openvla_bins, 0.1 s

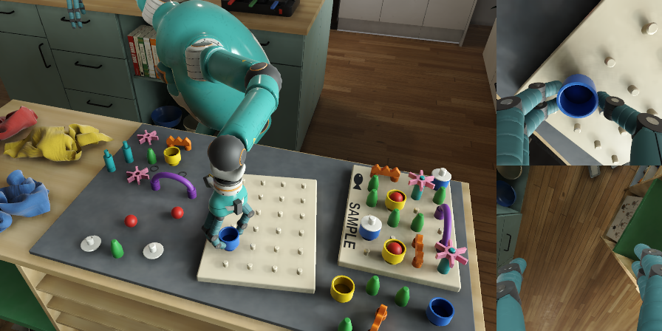R -654 -576 1620, 2 77 64, 14 63 -76, 126, tips 0 -75 146, 12 74 147, -12 74 147. L -43 160 955, -1 78 62, 81 -36 47, 37, tips 0 27 144, 12 -28 146, -12 -27 146. Base. Camera 1661, -2 -76 -65

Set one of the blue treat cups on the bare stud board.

128 128 128 128 128 128 255 128 128 128 128 128 128 128 128 128 128 124 125 128 128 128 68 128 135 130 128 122 129 128 122 129 128 128 128
